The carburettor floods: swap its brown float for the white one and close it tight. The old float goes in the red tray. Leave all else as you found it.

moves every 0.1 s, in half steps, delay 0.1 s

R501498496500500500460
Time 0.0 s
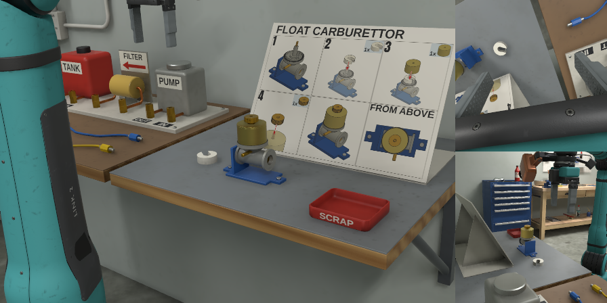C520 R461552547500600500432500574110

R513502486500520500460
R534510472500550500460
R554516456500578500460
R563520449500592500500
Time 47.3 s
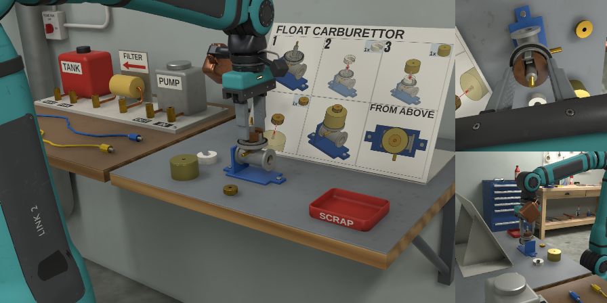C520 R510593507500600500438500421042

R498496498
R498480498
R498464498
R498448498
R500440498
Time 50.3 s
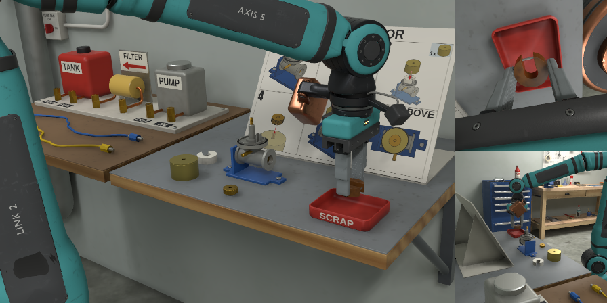C520 R548605459500600500438500421042

R496538499
R498520500
hold
hold
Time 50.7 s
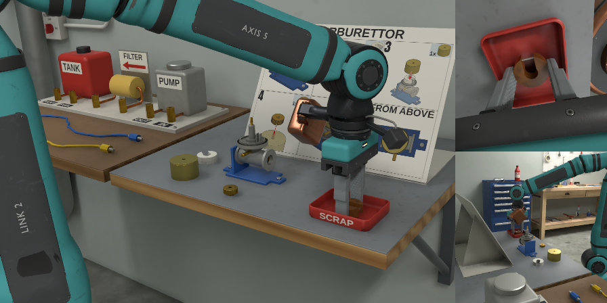C520 R548612459500600500438500421042

R498498500
hold
R498498500500500500512
hold
hold
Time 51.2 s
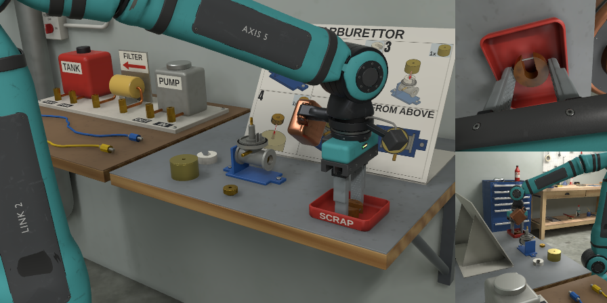C520 R548612459500600500438500421054

hold
R498494500
R498472500
R496444501
R480420510
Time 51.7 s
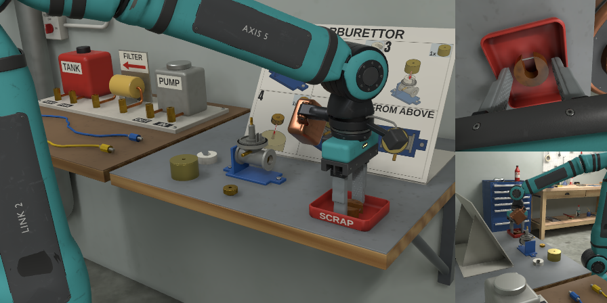C520 R548608459500600500438500421054

R457416520
R425434538
R400458554
R384478563
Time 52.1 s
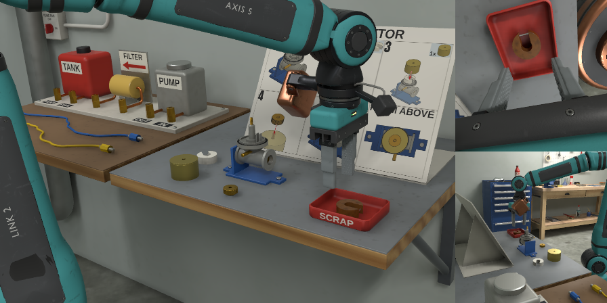C520 R540597464500600500438500421054

R377486565
R377488565502498500500
R377490567502494500500
R378490572502492500500
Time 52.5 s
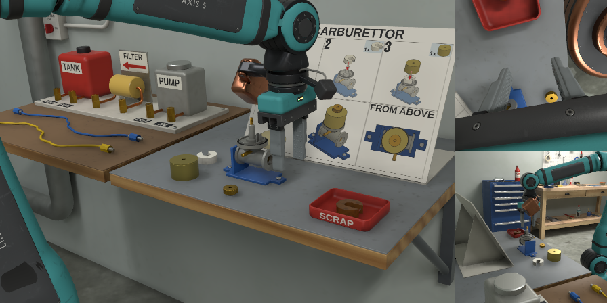C520 R519594475501600500439500421054

R381490576502490502500
R386490581502492502500
R393492589502492502500
R403492599502492502500
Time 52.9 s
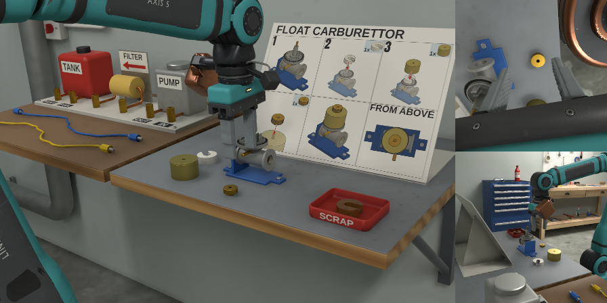C520 R499593489501600499443500418054

R417494610502490502500
R441496621502490502500
R463500627502490502500
R484502623502492502500
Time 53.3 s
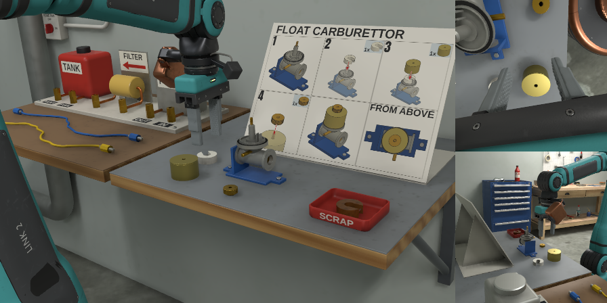C520 R486592508501600500448500415054

R496506613502494502500
R501512596502494500500
R501522578502494500500
R500532549
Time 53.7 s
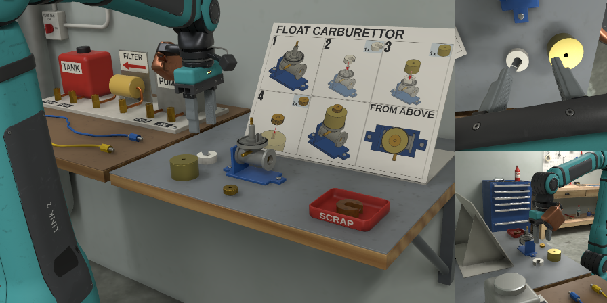C520 R485593527500600500451500413054

R501536525
R500526508
R500512500500498500500
hold
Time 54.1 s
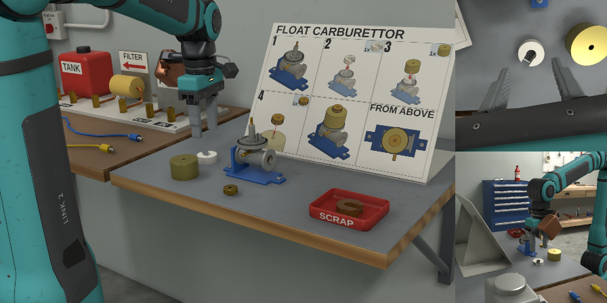C520 R485599532500600500452500412054

hold
hold
R500522498502500500504
R501544496
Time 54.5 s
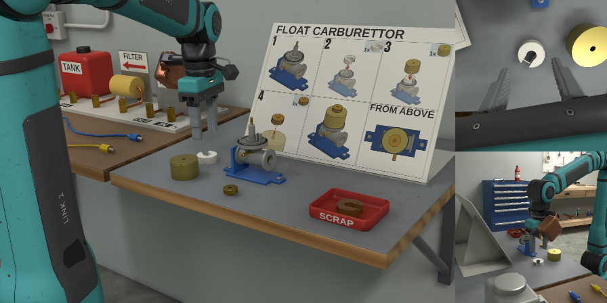C520 R485599532500600500453500412057

R501560496
R499556496
R498548498
R498536498
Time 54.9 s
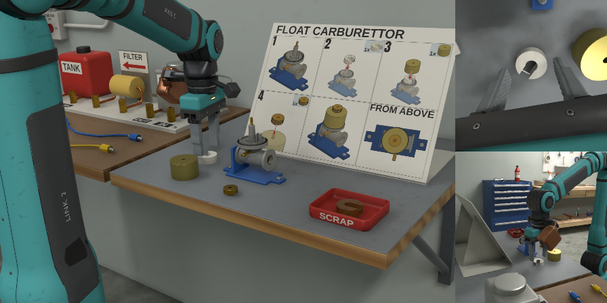C520 R485610532500600500453500412058

R500520498
hold
R500500498
R498498498
hold
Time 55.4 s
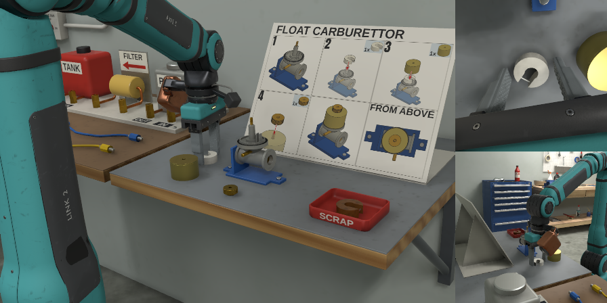C520 R485613532500600500453500412058

R498498498500500500479
hold
hold
hold
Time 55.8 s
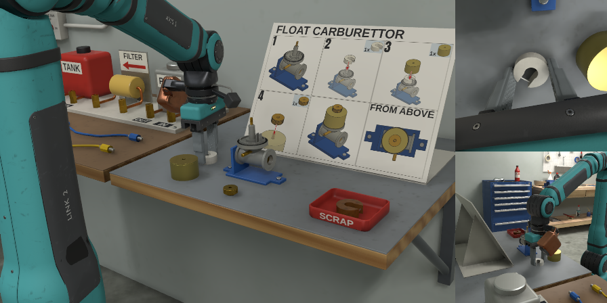C520 R485613531500600500453500412043

R500494498500502500500
R500474498500512500500
R501452496500526500500
R503434495500552500500
R508428489500574500500
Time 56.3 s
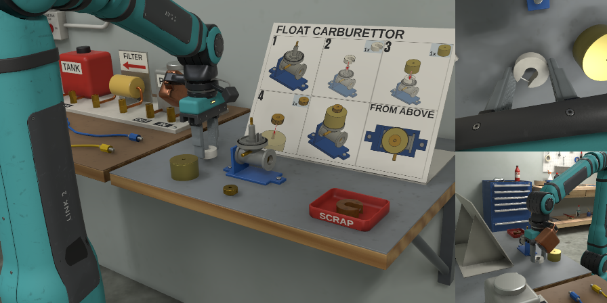C520 R486607531500600500441500419043

R515430485500588500500
R521432478500594500500
R526438471500594500500
R531442467500594498500
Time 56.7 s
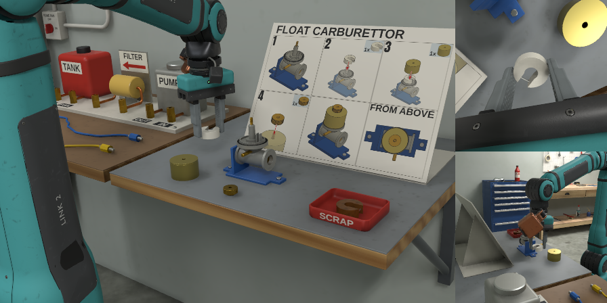C520 R489595528499600500407500462043

R536448464498594498500
R538450463498594498500
R539452459498596500500
R539454457500596500500
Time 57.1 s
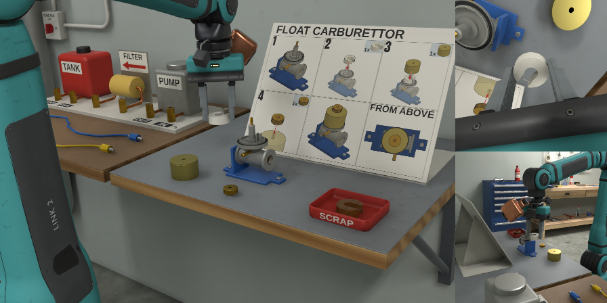C520 R495586522500600500402500519043

R541456457500594500500
R541458457500594498500
R543460456498594498500
R541464455498594498500
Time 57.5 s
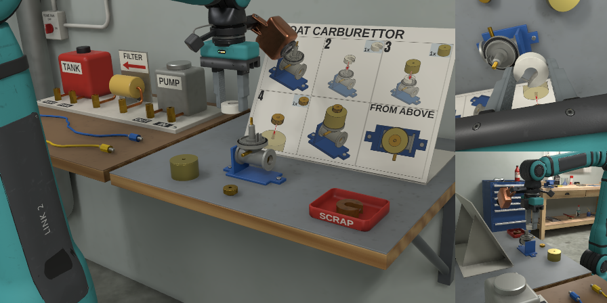C520 R502579515500600501428499569043

R541478455498592500500
R536496460498588500500
R526516472498574500500
R513526484498556500500
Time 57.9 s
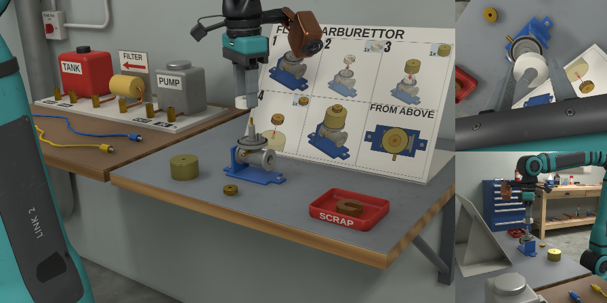C520 R509578508500600500474500596043

R503522495500532500500
hold
hold
R500498498
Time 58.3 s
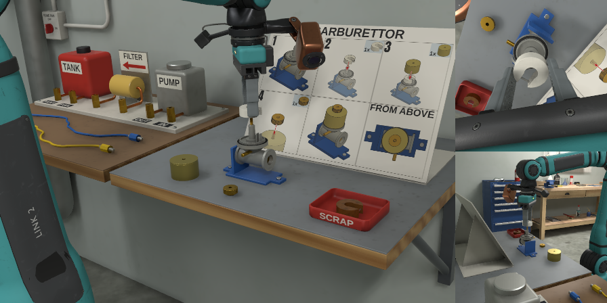C520 R510581507500600500488500599043

hold
hold
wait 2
R498500498
R498504498500498500500
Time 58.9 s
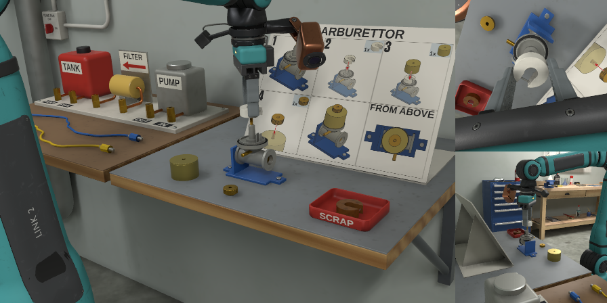C520 R510581507500600500487500599043

R498508498
R500512500
R500512500
R500512498
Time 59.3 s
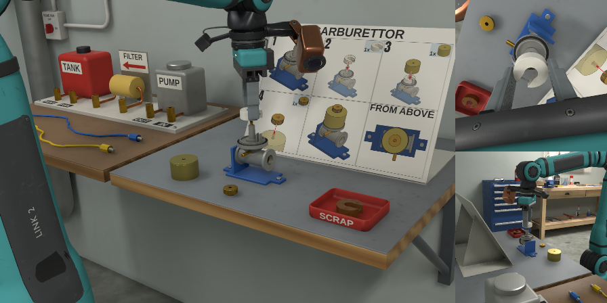C520 R510583507500600500487500599043

R498512498
R498512498
R498512500
R498512498
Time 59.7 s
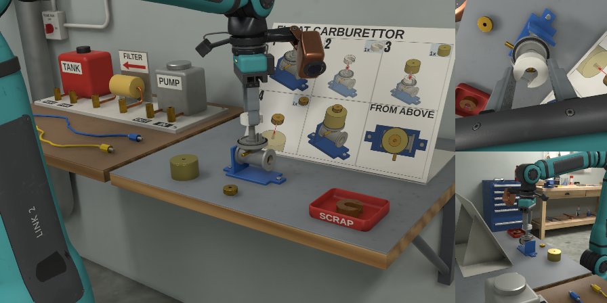C520 R510585507500600500487500599043

R498512498
R498512498
R500512500
R500512500
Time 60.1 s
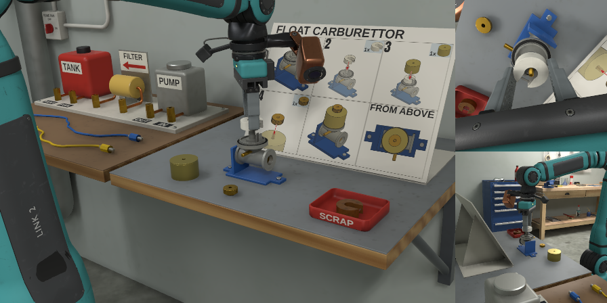C520 R510588507500600500487500599043

R498512498
R498512498
R498512498
R498512500
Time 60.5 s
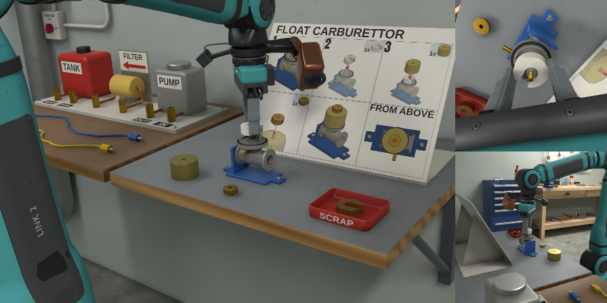C520 R510590507500600500487500599043

R498512498
R498512498500500498500
R500510498
hold
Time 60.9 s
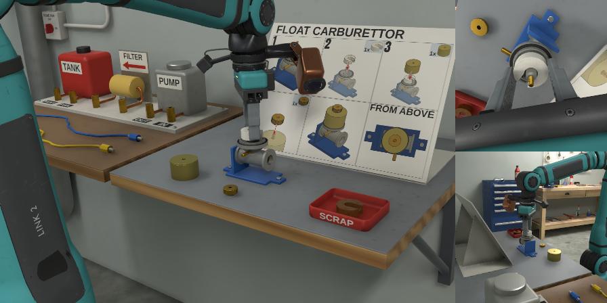C520 R510593507500600500487500599043

R498502500
R498498498
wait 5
R500498500500500500531
hold
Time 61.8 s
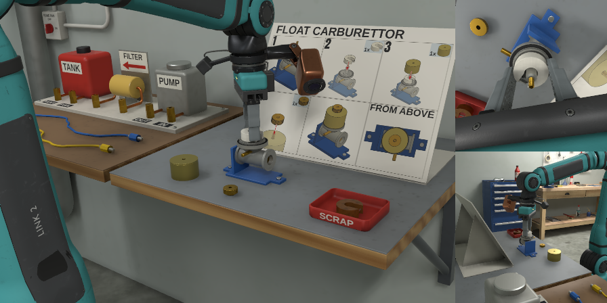C520 R510593507500600500487500599043

hold
hold
R498488498
R498468498
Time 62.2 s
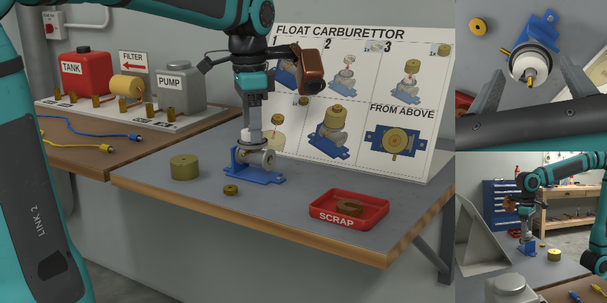C520 R510593507500600500487500599074

R496446499500490500500
R494430499500468500500
R484432501500444500500
R465448503500424500500
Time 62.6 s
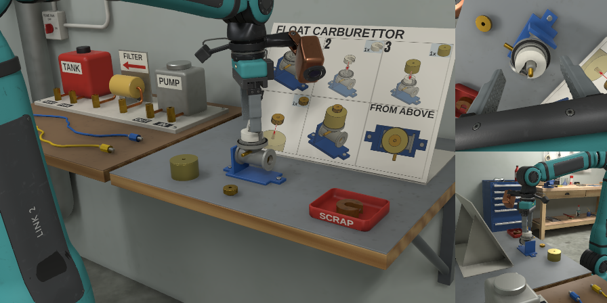C520 R509584507500600500476500597074

R444468507500414500500
R431484509500408500500
R427494510500408500500
R425498510500408502500
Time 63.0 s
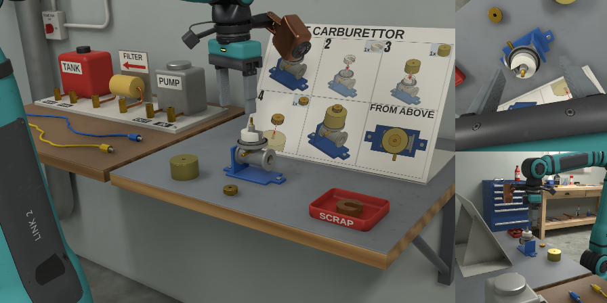C520 R500579509501600500431501573074

R425500510500408502500
R425498510502408502500
R425502508502408502500
R425508508502408502500
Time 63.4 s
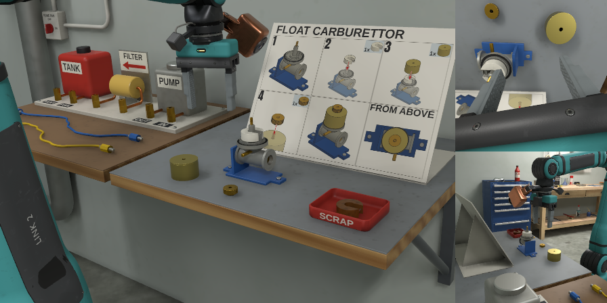C520 R486579511501600500402501518074

R433522507500408502500
R444540507502408500500
R460554504502408502500
R477564502502410502500
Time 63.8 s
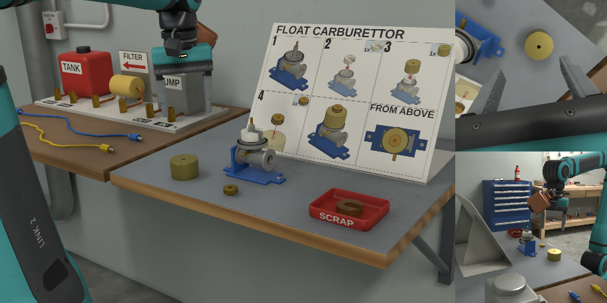C520 R476583512501600500405501469074

R490566500500416502500
R496560499500426500500
R498544498500444500500
R498524498502468500500
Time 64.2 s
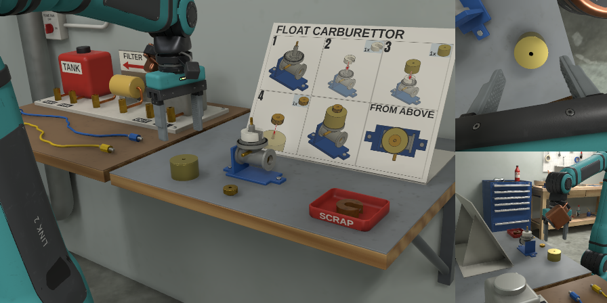C520 R474594512500600500431500428074

hold
hold
R500498498500500500500
hold
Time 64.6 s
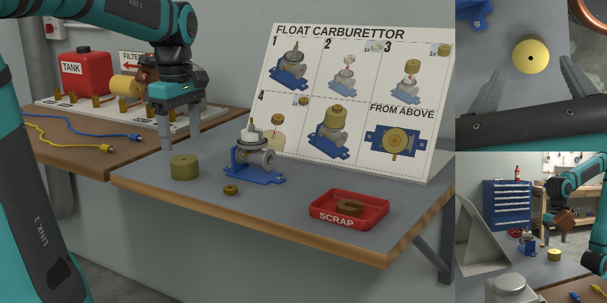C520 R475596512500600500438500421074

hold
R500520498500500500503
R500540498
R500556498
R498554500
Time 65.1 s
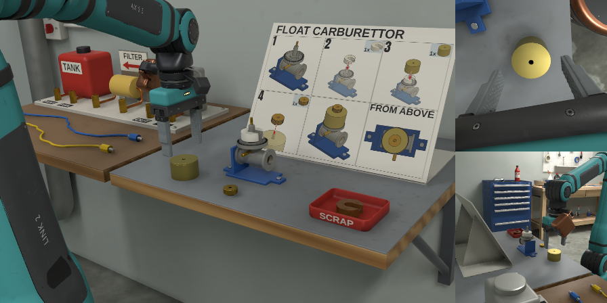C520 R475602512500600500438500421077

R498546498
R498534498
R498520498
hold
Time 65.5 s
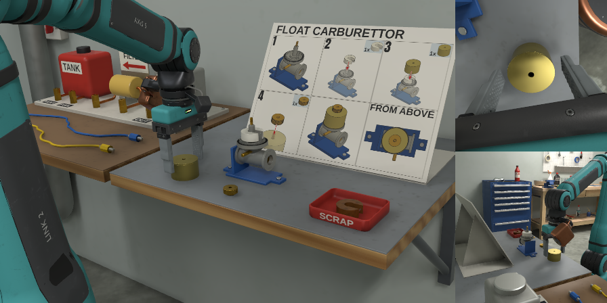C520 R475609512500600500438500421077

hold
hold
R500496498500500500475
hold
